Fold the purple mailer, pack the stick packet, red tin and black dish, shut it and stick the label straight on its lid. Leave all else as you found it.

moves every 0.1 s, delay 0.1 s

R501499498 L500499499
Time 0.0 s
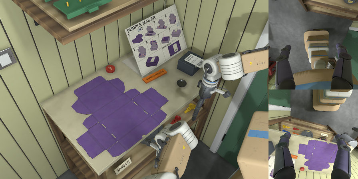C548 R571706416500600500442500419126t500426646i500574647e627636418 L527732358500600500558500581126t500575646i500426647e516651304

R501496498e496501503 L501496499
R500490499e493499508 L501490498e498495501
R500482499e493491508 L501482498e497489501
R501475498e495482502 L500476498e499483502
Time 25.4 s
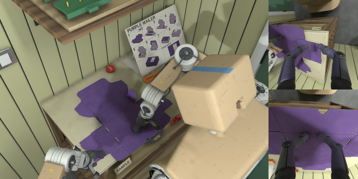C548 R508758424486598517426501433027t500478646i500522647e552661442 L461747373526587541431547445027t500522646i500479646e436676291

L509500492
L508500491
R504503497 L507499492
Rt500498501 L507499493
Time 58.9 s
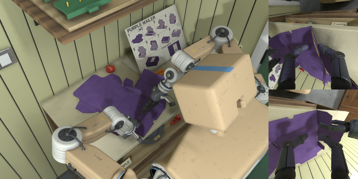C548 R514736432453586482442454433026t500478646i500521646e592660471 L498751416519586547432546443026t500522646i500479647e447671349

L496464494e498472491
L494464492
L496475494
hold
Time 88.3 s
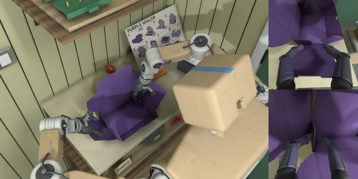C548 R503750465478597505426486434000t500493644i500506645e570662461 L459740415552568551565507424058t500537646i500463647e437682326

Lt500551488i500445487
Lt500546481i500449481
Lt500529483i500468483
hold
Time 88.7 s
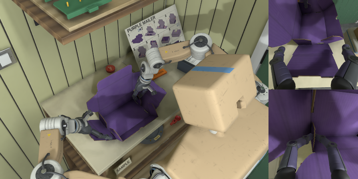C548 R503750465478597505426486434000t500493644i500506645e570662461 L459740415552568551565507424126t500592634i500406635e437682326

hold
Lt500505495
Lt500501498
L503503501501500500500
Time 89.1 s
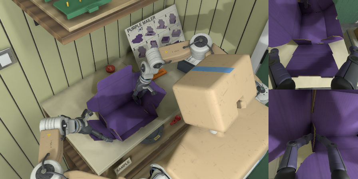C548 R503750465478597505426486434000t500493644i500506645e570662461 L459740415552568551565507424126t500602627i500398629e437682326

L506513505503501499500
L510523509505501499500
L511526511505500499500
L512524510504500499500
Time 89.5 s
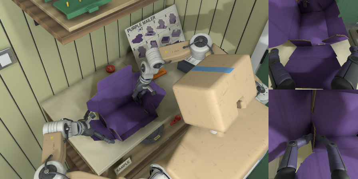C548 R503750465478597505426486434000t500493644i500506645e570662461 L461747417554565553564510424126t500601626i500398629e438686327

L512521509503500500500e506513509
L512516509502500500500e506509509
L513511509
L513506509
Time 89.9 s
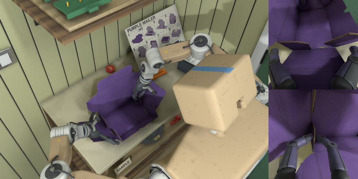C548 R503750465478597505426486434000t500493644i500506645e570662461 L466755422555563555564512424126t500601626i500398629e441692330

L513503510
L511501508
hold
L503498503
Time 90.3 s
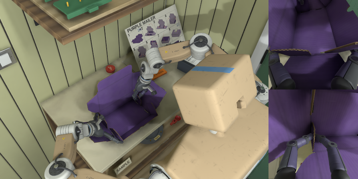C548 R504750465478597505426486434000t500493644i500506645e570662461 L470757425555563555563512423126t500602626i500398629e442694333

hold
hold
hold
Li500512507
L501497502i500513508
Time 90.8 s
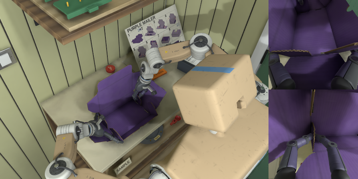C548 R504750465478597505426486434000t500493644i500506645e570662461 L470757425555563555563512423126t500602626i500399629e443694334

L501496502499498499500i500506504
L501495501t500494505
L501495501499499499500t500488508i500509506
L501495501499499499500t500484511i500518510
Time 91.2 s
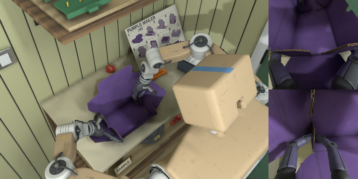C548 R504750465478597505426486434000t500493644i500506645e570662461 L470757425556563555563510423126t500601627i500406634e443694334

L501495502498499499500i500516509
L501495502498499499500t500481511i500520508
L501495502498499498500t500482511i500518507
L501495503498500498500t500484509i500516506
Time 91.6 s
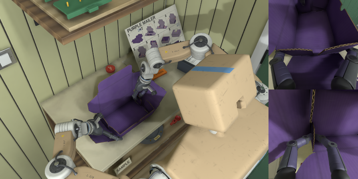C548 R504750465478597505426486434000t500493644i500506645e570662461 L469756425557563553564507424126t500591634i500418640e443693335

L501495503498500499500t500486507i500514505
R502507498499499499500 L501496503498499499500t500475512i500525509
L501497502498499499500i500525510
L501497502498499499500t500476511i500525509
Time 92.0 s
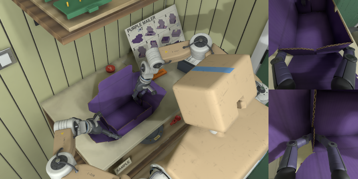C548 R504750466478597504426486434000t500493644i500506645e570662461 L468755425558563551564504423126t500585639i500423643e443692337

L502497503498499498500t500478509
L502497503
hold
L503497503498498499500
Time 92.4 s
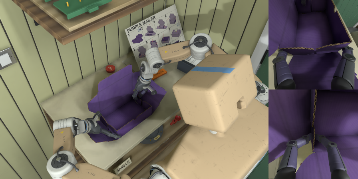C548 R504750466478597504426486434000t500493644i500506645e570662461 L468754425559563551563503423126t500586639i500423644e444691338

hold
L503497503498498498500
hold
hold
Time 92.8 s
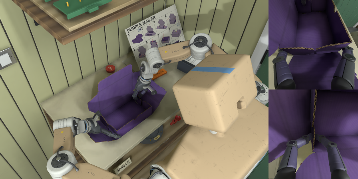C548 R504750466478597504426486434000t500493644i500506645e570662461 L468754425559563550563502423126t500586639i500423644e444691338

R502506497t500510496i500483492 L503498503
R502505497t500503499i500494498 L503500503
R502504497t500499500i500501500 L503501502
R502501498t500497500i500503500 L503500502
R502491498t500496500i500505500
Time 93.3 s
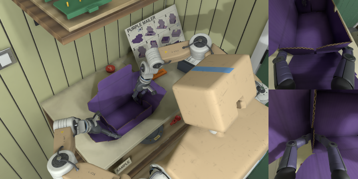C548 R504751465479598504426487434000t500490645i500507645e570662461 L468755426559563550563502423126t500586639i500423644e444691339

R502481499500500501500t500483500i500519500
R504472501500499503500t500475500i500522501 L502501499498499499500
R505465502500498503500t500483501
R507465504499498503500t500495501
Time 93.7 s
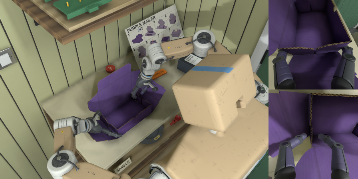C548 R505742466476597504427485433039t500469645i500525646e573658462 L468755426559563551564502423126t500585640i500423644e444691339

R507469505499499504500
R511480507498499504500t500502500
R516489511496498504500
R530497519493498505500e538503516
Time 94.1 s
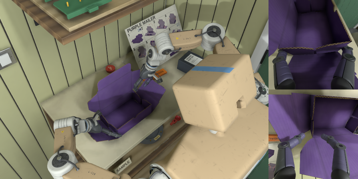C548 R508732468471596501430479432045t500468646i500530646e581652465 L468755426559563551564502424126t500585640i500423644e444691339

R546502528490498506500
R556505532489498507500
R559508533489498507500
R548508527491498506500 Li500527508
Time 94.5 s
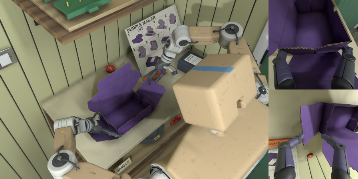C548 R527733480462592487434464434045t500469646i500530646e602656472 L468755426559563551565502424126t500585640i500423643e444691339

R536511521493498504500
R518520510496499502500
R507528503
R501527499
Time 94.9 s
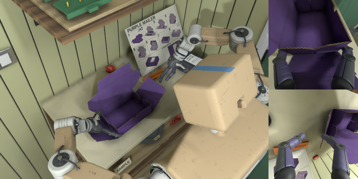C548 R539740487458588478438454436045t500469646i500530646e616662474 L468755426559563551565502424126t500585640i500423644e444691339

R498519496
R490503490500500501500e492500500
R482489483499500501500
R477484479499500501500i500505501 L502500498
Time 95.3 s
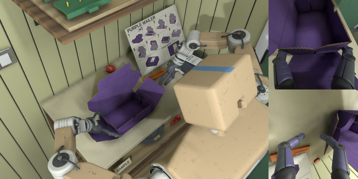C548 R538745486456587478438453437041t500469646i500526645e615666474 L468755426558563551565502424126t500585640i500422643e444692338

R476484478499499501500i500507502
R478485480498499502500
R480485481498500503500i500503501 Lt500480508i500529508
R479489479498500503500
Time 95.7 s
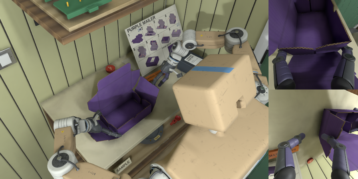C548 R528739477454585475440449438047t500469646i500532647e611664474 L468755426559563551565502424126t500584640i500422643e444692339

R478493479498499503500i500502500
R476496478497499503500
R475498477497499503500
R478499478498500503500
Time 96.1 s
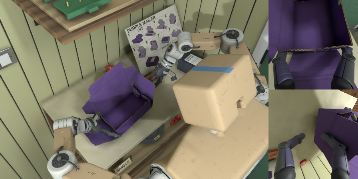C548 R518737469451582471443445439045t500469646i500530647e607665474 L468755426559563551565501424126t500585640i500423643e444692338

R481500480498500503500i500504500 Lt500483507i500525508
R485504482 Lt500484507i500523508
R487511483499499501500i500511502 Lt500486507i500521508
R488516484501499499500i500515503e483504499 Lt500479509i500529509
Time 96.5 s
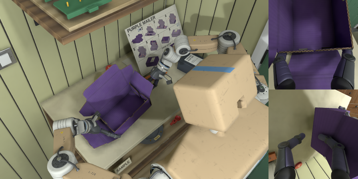C548 R512737463447579469446440441036t500469646i500521644e603667474 L467755425558563551565502424126t500585640i500421643e443692338

R489517484503500496500i500520504e479501498 Lt500477509i500532509
R488515484506500492500i500524505
R487514483510501489500i500528506
R500499499500500500500t500503500 L500499499500500500500
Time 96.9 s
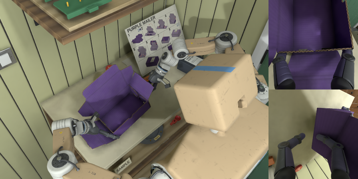C548 R511741462449581471443443441031t500469646i500516643e601668474 L465755424558564551565501424126t500585640i500422643e443691338

R500497499i500531505
Rt500502500i500530504
Ri500526503
hold
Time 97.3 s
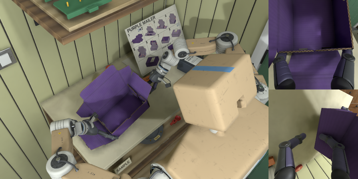C548 R512741463447579469445440442037t500471646i500525646e602669474 L464755424558563551565502424126t500585640i500422643e443691337

R497500495i500527503
R499501498i500528503
R502502501501499499500 L506499502
R506504505i500527502
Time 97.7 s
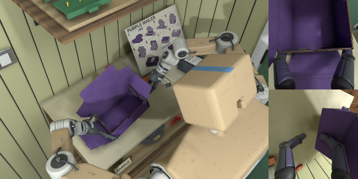C548 R512741463448580469444441442040t500471646i500528647e602669474 L464755424558563551565502424126t500585640i500422643e443691337

R508504507502499500500 L506500502
R511504509 L506500502
R512504510i500515500 L506501502
R513504511501499499500i500508499
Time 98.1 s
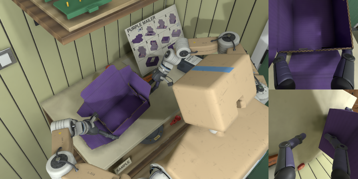C548 R516743467448580470445442440056t500471646i500544649e605669474 L465755424558563551565502424126t500585640i500422643e443691337

R514504511i500501499 L504501501
R514503511501500498500i500496500 L504501500
R515503511501501498500i500492500 L504502500
R515503512502501498500i500490499 L503502500
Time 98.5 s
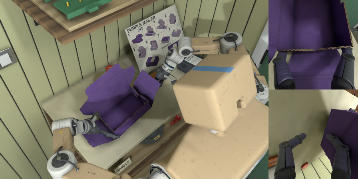C548 R521745472450581470444443439057t500471646i500545648e607670475 L466755425558563551565502424126t500584640i500422644e444691338

R516504513503501498500i500487498 L503502500
R518503514503500497500i500489499 L503503500
R520502515502500497500 L503503500
R521501517502501497500i500496500e506494501 L503503499
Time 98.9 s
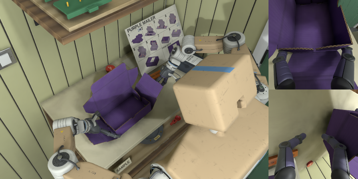C548 R528747478452584473442447438043t500471646i500531647e611669475 L467755426559563550564501423126t500585640i500422644e444691339

R523502518502501497500e505493499 L502503499
R520501516503500497500e504497500 L502504499
R516500513e502499500
R509499507 L501503498
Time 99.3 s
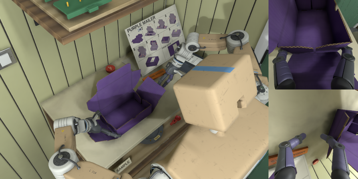C548 R537748486455586476440451436041t500471646i500528647e614667475 L467755426559563550564501423126t500584640i500422644e444691339

R503499502501501499500
hold
R500498498
Lt500482508i500524508
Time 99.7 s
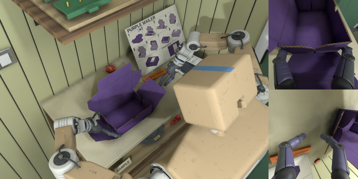C548 R539748487456587477439452437040t500471646i500528647e615667474 L468755426559564550564501423126t500584640i500422644e444691340

R500499499 Lt500493503i500509504
R500500500 L500503497t500501500i500499500
R499501501 L499503497i500501500
R499501501501500499500 Lt500499500
R500500501 L499500498i500504502
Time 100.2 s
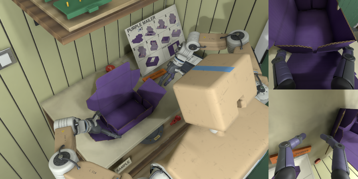C548 R538749488456587477439453437040t500471646i500528647e615667475 L467756426559564550564501424126t500589638i500418641e444692339

L498500497
R500499500 Lt500492505i500503502
R500499499 Lt500487507i500512505
Lt500482508i500523508
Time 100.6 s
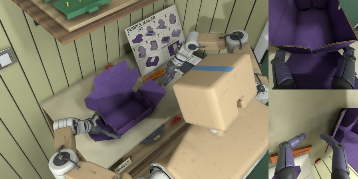C548 R538749489457587478439453436040t500471646i500528647e614667475 L467756426559564550565501424126t500588638i500415641e444692339

Lt500481508i500527509
L501499499t500484507i500523508
Lt500483507i500522507
Lt500484507
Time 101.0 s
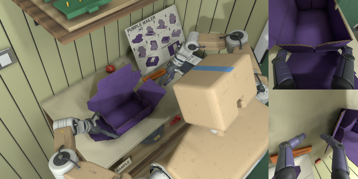C548 R538749489457587478439453436040t500471646i500528647e614667475 L467756426559564550564501424126t500584641i500422643e444692339

R500498498 Lt500485506i500519506
Lt500487506i500516506
Lt500490505i500512505
Ri500501499 Lt500492504i500509504
Lt500494503i500506503
R499491497501500499500 Lt500496502i500502501
R495475493502500498500 Lt500497501i500501500
R490460489503501497500 Lt500497501
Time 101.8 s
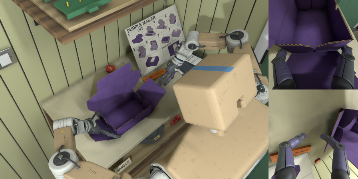C548 R538747488457588479438454436041t500471646i500528646e614666474 L467756426559564550564501424126t500585640i500419642e444692339

R485451486503501496500i500500501 Li500504502
R481457482504501494500 Lt500493504i500511505
R478473479505501493500 Lt500488506i500520508
R472487473507501493500e463482492 Lt500482508i500530510
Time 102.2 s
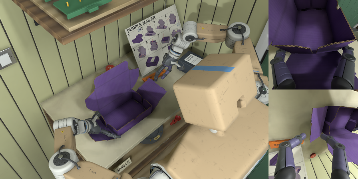C548 R531730482463591484434462435041t500471646i500529647e610657473 L467756426559564550565501424126t500587639i500417641e444692339

R464495466508501493500e454485489 Lt500481508i500529509
R459497461509502493500e444488484 Lt500484507i500523507
R456498459509502493500e437489477 Lt500487506i500518506
R458501460510502493500 Lt500489505i500514505
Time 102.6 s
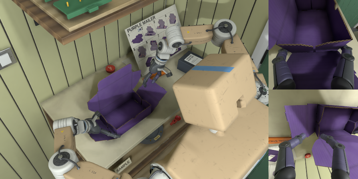C548 R516728469473596496430477433041t500471646i500528647e592650468 L466756426559563550565501424126t500584640i500422643e444692339

R458507460510502493500 Lt500491504i500511504
R460515461510502493500 Lt500494503i500507503
R465523466508502494500 Lt500496502i500504502
R473529474507501496500 Li500503501
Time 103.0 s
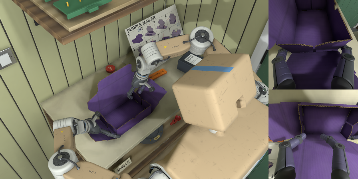C548 R499733453483598511426495433041t500471646i500528647e566649453 L466756426559563550564501424126t500584640i500421643e444692339

R486534486504501498500 Lt500497502i500502501
R496537495 Lt500497502i500502501
R501538500 Lt500496502i500505502
R502534500 Li500506503
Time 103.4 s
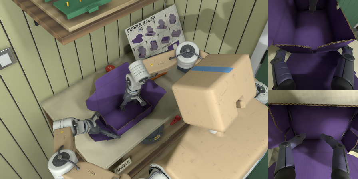C548 R493748448487598515425500434041t500471646i500528647e553658443 L466756426559564550565501424126t500587639i500417641e444692339

R502525500 Lt500494503i500510505
R502518499 Lt500491504i500514506
R502513500e497507498 Lt500488505i500519507
R502508500 Lt500489505i500518507
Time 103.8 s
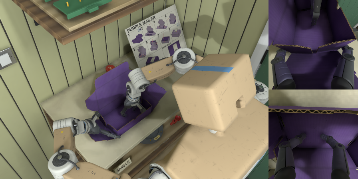C548 R492758448486598515425500434040t500471646i500528646e551667443 L466756426558563550565501424126t500586639i500418641e444692339

Lt500489505i500520507
Lt500487506i500522508
Li500522507
Rt500501500i500497500 Lt500488505i500519506
Rt500505499i500492499 Lt500490505i500516506
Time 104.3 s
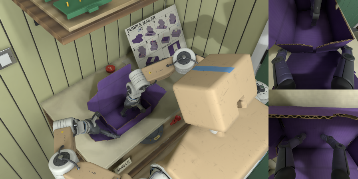C548 R492758448486598516425500434040t500471645i500528646e551666442 L466756426559563550565501424126t500584640i500421643e445691340

Rt500508498i500487497 Lt500496502i500507503
Rt500510498i500485497 L503499501t500501500i500500501
L504499502t500502499i500499499
Rt500505500i500497500 L505499502
R500505497499499501500t500495503i500513504 L506497503i500503501
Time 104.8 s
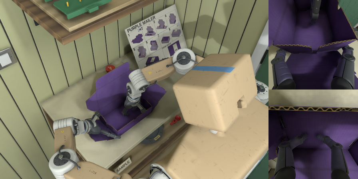C548 R493759448487598517425501434023t500475644i500515643e551666442 L467757426558564550565501424126t500589638i500416640e445692340

Rt500494503 L507496504501499500500
Rt500494503i500513503 Lt500495502i500506503
Ri500512502 Lt500494503i500507504
R502506500i500512502 Lt500494503i500502501
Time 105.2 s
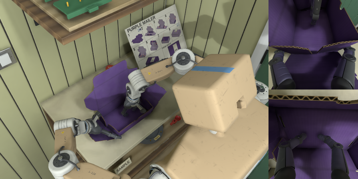C548 R493758448487598517425502434032t500472645i500521645e550666442 L467757426558563551565501424126t500590637i500413639e445692339

R502499501500500500500t500496502i500512502 L502498500500500500500t500492504i500506503
R502499500i500511502 Lt500489506i500513506
Ri500509502 Lt500488506i500518508
Rt500501500
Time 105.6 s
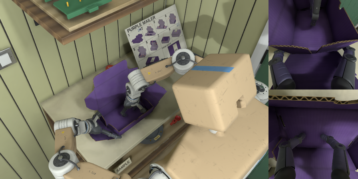C548 R493758448488598517425503434043t500469647i500529646e550666441 L468757426558563551565501424126t500588638i500413638e445692339

Li500514506
Rt500502499i500506502 L502499500t500487506i500519507
R502503499499500501500
R502507499498500501500 L502498501500500501500i500519507
